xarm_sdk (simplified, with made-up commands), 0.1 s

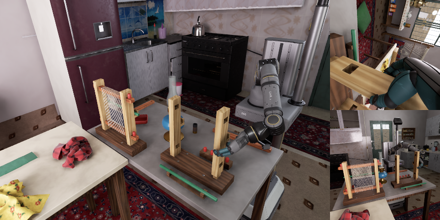R 645 68 980, -1 -82 -57, 100 1 -2, 44, tips 13 10 104, 17 66 105, 3 66 105. Base. Camera 1288 391 1532, -64 -61 -47, -67 74 -4
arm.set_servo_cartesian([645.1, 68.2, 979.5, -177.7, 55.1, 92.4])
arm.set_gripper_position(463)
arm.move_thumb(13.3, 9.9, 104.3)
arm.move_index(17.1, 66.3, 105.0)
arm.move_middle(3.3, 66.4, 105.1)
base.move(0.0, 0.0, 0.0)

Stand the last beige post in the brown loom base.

arm.set_servo_cartesian([645.2, 68.1, 972.3, -177.5, 55.1, 92.6])
arm.set_gripper_position(308)
arm.move_thumb(12.8, 40.8, 96.4)
arm.move_index(16.9, 45.2, 100.1)
arm.move_middle(3.7, 54.8, 102.1)
